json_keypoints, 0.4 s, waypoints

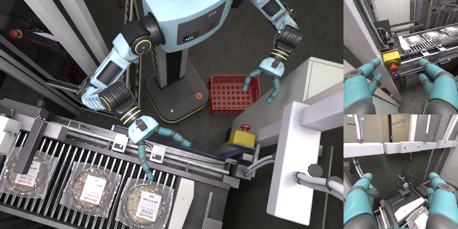R 492 -350 1351, 96 20 -18, 21 -98 4, 112, tips 19 -66 131, 19 66 131, -19 66 131, -19 -66 131. L 439 54 1181, 47 -77 -43, -87 -48 -11, 76, tips 19 44 131, 19 -48 131, -19 -48 131, -19 48 131. Camera 525 -363 2010, -20 12 -97, 49 87 1
{"right": {"points": [375.9, -373.8, 1371.9, 477.8, -285.5, 1348.1, 505.4, -414.2, 1353.4], "thumb": [18.6, -65.8, 131.2], "index": [18.6, 65.7, 131.2], "middle": [-18.6, 65.7, 131.2], "ring": [-18.6, -65.7, 131.2]}, "left": {"points": [382.8, 146.2, 1232.3, 397.4, 31.0, 1175.4, 481.6, 76.9, 1185.6], "thumb": [18.6, 44.3, 131.2], "index": [18.6, -48.4, 131.2], "middle": [-18.6, -48.4, 131.2], "ring": [-18.6, 48.3, 131.2]}}

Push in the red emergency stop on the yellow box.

{"right": {"points": [375.8, -373.9, 1371.8, 477.7, -285.6, 1348.1, 505.4, -414.2, 1353.6]}, "left": {"points": [391.3, 128.5, 1164.8, 427.1, 19.5, 1110.7, 492.3, 69.7, 1115.3], "thumb": [18.6, 36.4, 131.2], "index": [18.6, -40.8, 131.2], "middle": [-18.6, -40.8, 131.2], "ring": [-18.6, 41.1, 131.2]}}
